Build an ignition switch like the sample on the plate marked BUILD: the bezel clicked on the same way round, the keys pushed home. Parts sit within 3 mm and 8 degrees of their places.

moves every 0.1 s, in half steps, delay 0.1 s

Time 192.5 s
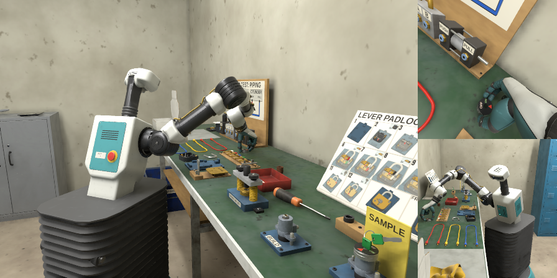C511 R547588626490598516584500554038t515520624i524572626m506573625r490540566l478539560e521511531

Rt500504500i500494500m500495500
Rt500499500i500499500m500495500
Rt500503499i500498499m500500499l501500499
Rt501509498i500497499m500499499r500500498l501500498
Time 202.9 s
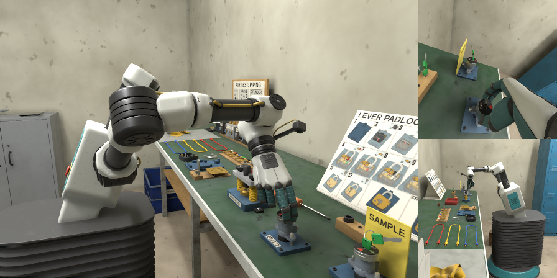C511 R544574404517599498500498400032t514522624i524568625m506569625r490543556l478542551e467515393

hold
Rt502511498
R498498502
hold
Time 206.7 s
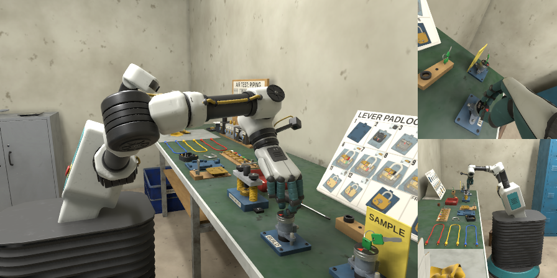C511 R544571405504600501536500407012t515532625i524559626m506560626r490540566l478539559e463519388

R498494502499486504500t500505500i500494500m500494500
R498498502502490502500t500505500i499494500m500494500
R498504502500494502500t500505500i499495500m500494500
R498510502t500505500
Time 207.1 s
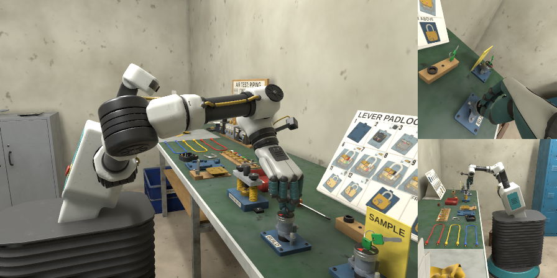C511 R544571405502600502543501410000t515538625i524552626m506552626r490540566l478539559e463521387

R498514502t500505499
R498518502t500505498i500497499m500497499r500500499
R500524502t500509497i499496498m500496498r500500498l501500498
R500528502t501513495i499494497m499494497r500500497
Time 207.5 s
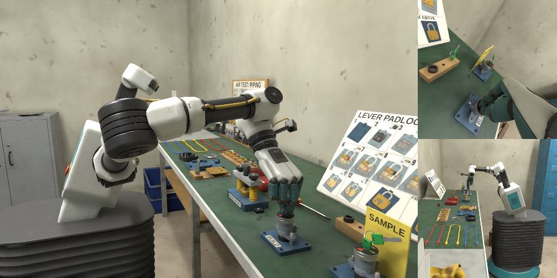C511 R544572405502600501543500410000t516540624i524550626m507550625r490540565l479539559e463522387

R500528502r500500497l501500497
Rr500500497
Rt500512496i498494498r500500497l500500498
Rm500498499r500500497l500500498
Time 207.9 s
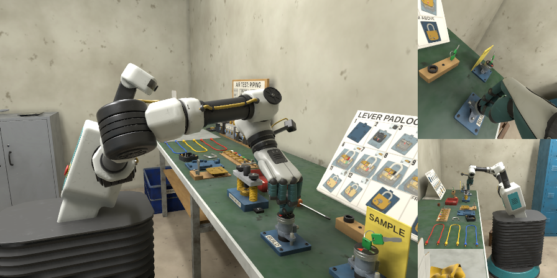C511 R544572405503600501543500410000t516540624i524550625m506547624r490540561l479540556e463523386

hold
R500518502r500501497l500501498
R500496502
R500478502r500501498l500501498
R497460504
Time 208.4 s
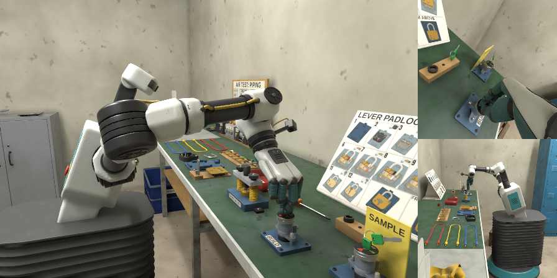C511 R544572405502600501543501410000t516542624i524549625m506548624r490541558l479541553e463521387

R493454505r499501499l500501498
R493468503r499501499
hold
Rr500501499
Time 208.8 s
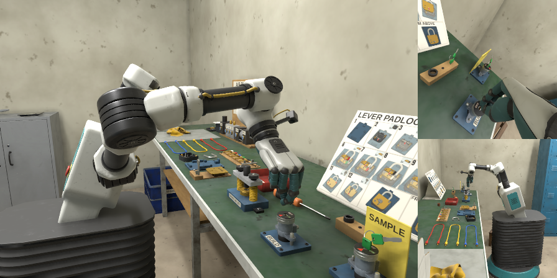C511 R544565405502600501543500410000t516542624i524550625m506548624r490542557l478542551e461517389

Rr500502499
hold
Rt500502499i499499499m501500500
Rt500501500i500501500m500500499
Rt499490502i501513503m499494492
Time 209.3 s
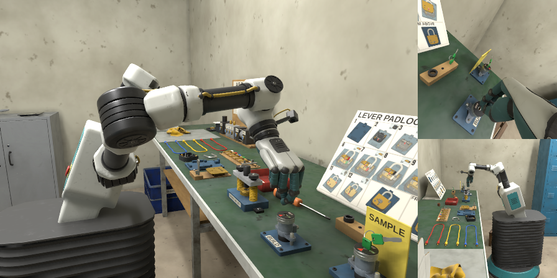C511 R544566405501600501543500410000t516541624i524551625m506549624r490543556l478542551e462517389

Rt499470504i500530504m498488477r500498502l500500501
Rt498459501i494545500m499491462r500499503l501499503
Rt500461497i491539496m501502462r500498508l501498506
Rt500474495i493524495l501498507
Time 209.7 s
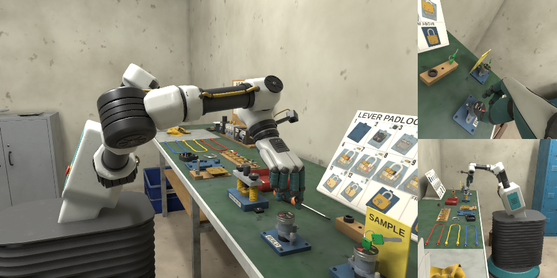C511 R544566405501600501543500410041t515508627i521589628m505537591r490542558l478541553e462517389

Ri496510497m501504491r500500504
Rt500494498m500501497r500500502l500499502
Rr500500502l500500501
Rl500500501
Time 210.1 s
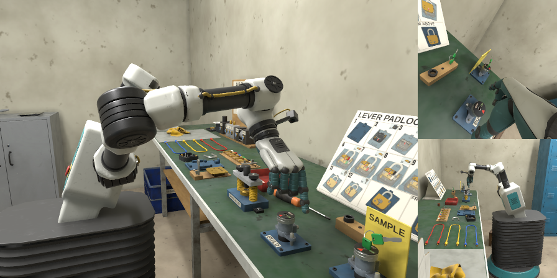C511 R544566405501600501543500410071t515488623i516605624m506543574r490541565l479539559e462517389

Rr500499501
Rt500505502i499495502
hold
hold
hold
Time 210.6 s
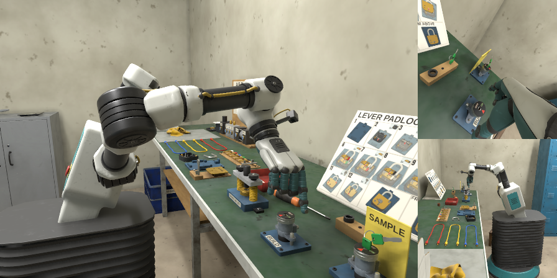C511 R544566405501600501543500410064t515492624i515599626m506543574r490540566l478539560e462517389

R498496502500502498500i500502499
R502496502505508495500t500510500i500492500
R506494501508516489500
R512494500513524486500t500509499i500494499
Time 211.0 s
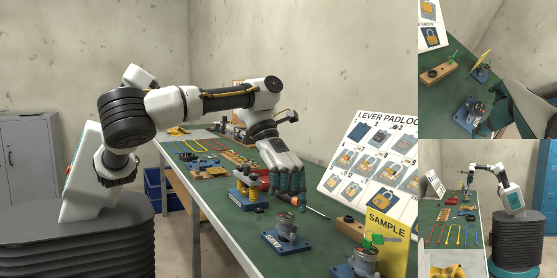C511 R545566405504600503540501408054t515499625i515593627m506543574r490540566l478539560e462517389

R515494499516530483500t500508499i500494499
R515494499518532481500t500510500i500491500
R514494501518534481500t500511500i500490500
R514492501516534481500t500511500i500490500
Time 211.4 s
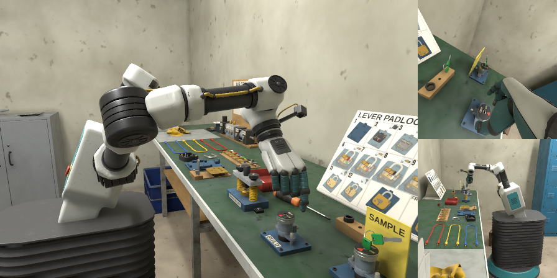C511 R548565405516598512522508403037t515511625i515583626m506543574r490540566l478539560e463517390

R514492501516534481500t500509500i500488500
R514494501516534481500t500509500i500488500
R515496499518534481500t500509500i500493500
R515494499518534481500t500501500i500495499
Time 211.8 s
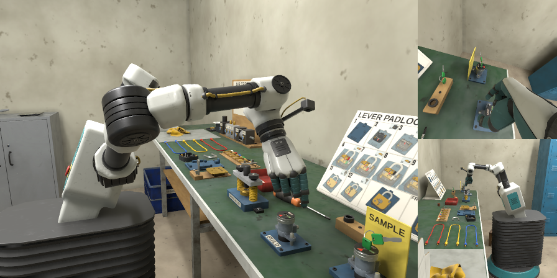C511 R552564405531593517501517401018t515523625i515569626m506543574r490540566l478539560e464516391

R515494499518534479500t501505499i501491498m500500498r500500498l500500499
R512494500516534481500t500501499i500496499m500501500r500501500l501500500
R512494500518534481500t500506499i500495499m500500499r500500499l501500499
R512494500518534481500t499500501i499504501m500500501r500500501l500500501
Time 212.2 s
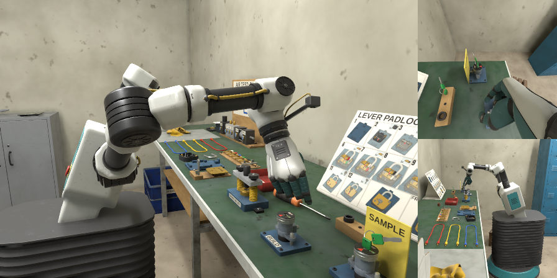C511 R556564405547586518482530406011t515527624i516563625m506543573r490540565l479539559e464516391

R512494500518534481500t500502500i500499500l500501500
R512496500516534483500t500499501i500503501l500500501
R512494500516534483500t500499500
R513494498518534483500
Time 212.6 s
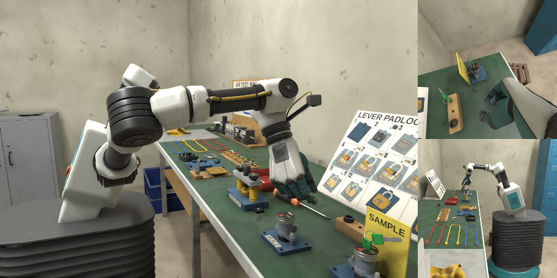C511 R559563405561578515466543417011t515528624i516565625m506543574r490540566l479539560e465516391

R511494498518534483500
R511494498518534483500
R510494500518534483500
R508494500518534483500
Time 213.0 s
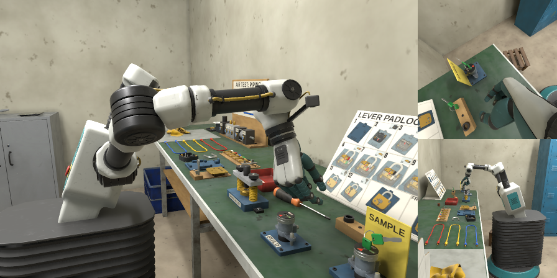C511 R563562404572569509454557432012t515527624i516566626m506543574r490540566l479539560e466516392

R509494498518534483500
R509496498518534483500
R509496498519536485500
R507494497519536485500
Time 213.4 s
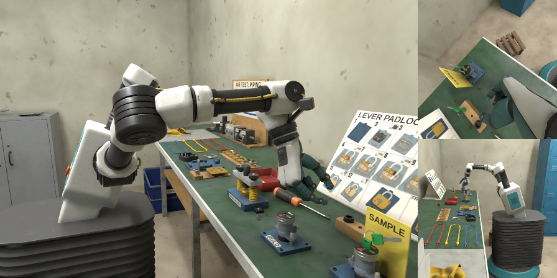C511 R565562403581559497446571454012t515527624i516566626m506543574r490540566l479539560e467516393

R507492495517534485500
R507494497517534485500
R507496497519534485500
R507496497519534485500
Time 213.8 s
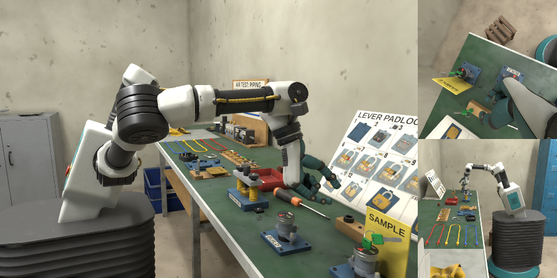C511 R567561402583553486445579473012t515527624i516566626m506543574r490540566l479539560e468515394

R507494497519536485500
R507494497519536487500
R506494499519536487500
R506496499519534485500
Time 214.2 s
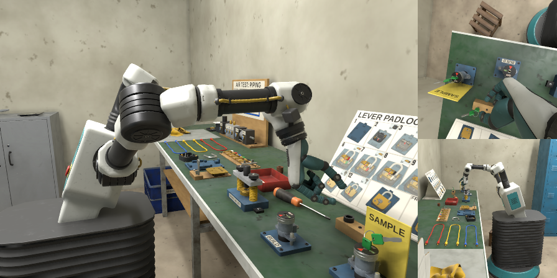C511 R569561401583549473449586497012t515527624i516566626m506543574r490540566l479539560e470515395

R504496499519534485500
R504498501521534488500
R504496501518534489500
R502496500512522492500
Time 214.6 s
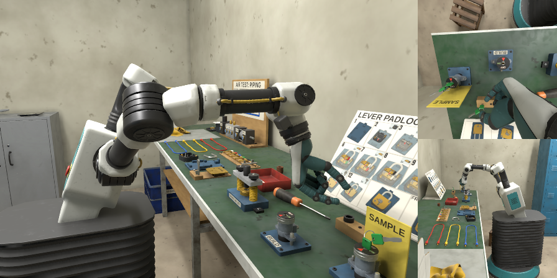C511 R570561400579546460458589520012t515527624i516566626m506543574r490540566l479539560e471515396

hold
hold
R498496502500500500500
hold
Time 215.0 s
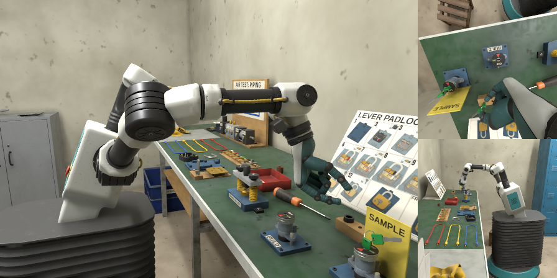C511 R571561400577546456462589526012t515527624i516566626m506543574r490540566l479539560e471515396

hold
R500496502507512495500
R502496500514526491500
R504496501521534488500
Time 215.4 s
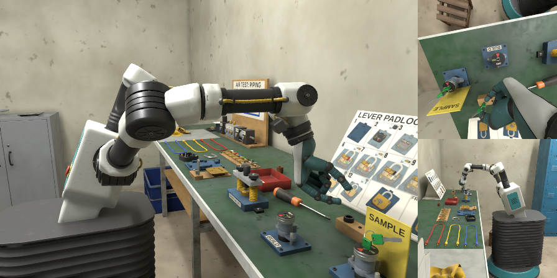C511 R571561400576546453465589530012t515527624i516566626m506543574r490540566l479539560e472514397

R504496501521536488500
R504496501521536488500
R504496501520536490500
R504498503520534490500
